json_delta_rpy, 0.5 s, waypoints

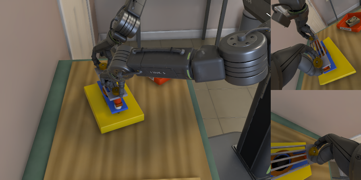R 628 -126 154, 1 0 -100, 81 -59 0, 24, tips 12 22 104, 20 59 105, 5 59 104, -9 36 47, -18 35 43. L 608 24 154, 0 0 -100, -29 96 0, 41, tips 13 -12 105, 20 -66 105, 5 -66 105, -9 -34 55, -18 -33 50. Base. Camera 699 706 757, -16 -73 -66, -97 24 -3

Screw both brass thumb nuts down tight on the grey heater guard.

{"right": {"position": {"x": 0.2, "y": -0.1, "z": 0.5}, "rotation": {"roll": -0.1, "pitch": 0.2, "yaw": 30.2}, "grip": 0.44, "thumb": {"thumb_x": -0.2, "thumb_y": -8.2, "thumb_z": 0.2}, "index": {"index_x": 0.1, "index_y": 6.4, "index_z": 0.0}, "middle": {"middle_x": 0.0, "middle_y": 6.7, "middle_z": 0.9}, "ring": {"ring_x": -0.3, "ring_y": -0.6, "ring_z": 0.6}, "little": {"little_x": 0.5, "little_y": -0.7, "little_z": 0.5}}, "left": {"position": {"x": -0.2, "y": -0.4, "z": 0.0}, "thumb": {"thumb_x": -0.2, "thumb_y": -0.1, "thumb_z": 0.0}, "index": {"index_x": -0.1, "index_y": -0.4, "index_z": 0.0}, "middle": {"middle_x": 0.0, "middle_y": 0.2, "middle_z": 0.0}, "little": {"little_x": -0.4, "little_y": 0.0, "little_z": -0.7}}}
